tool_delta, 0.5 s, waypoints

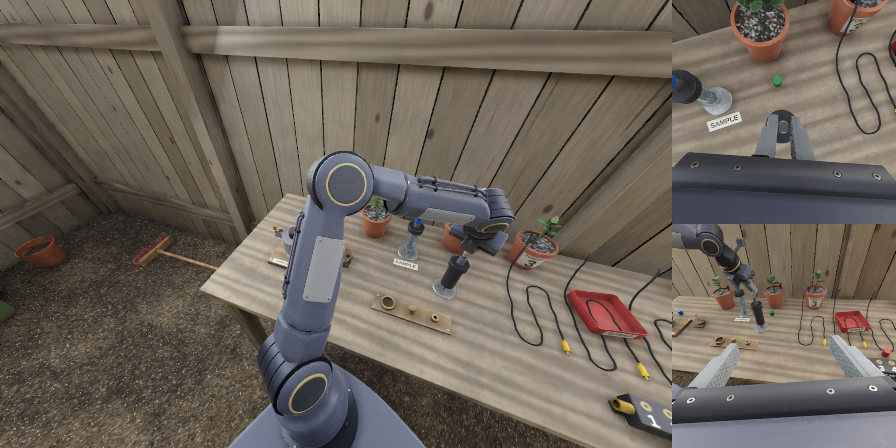R 433 344 -58, 15 36 92, 99 -1 -16, 110. L 376 477 418, 34 88 35, 72 0 -69, 14. Base. Head 46 43. Camera 696, 0 68 73, 100 0 0

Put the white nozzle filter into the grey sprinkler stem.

R500500500 L488500522500500500498 B500500500
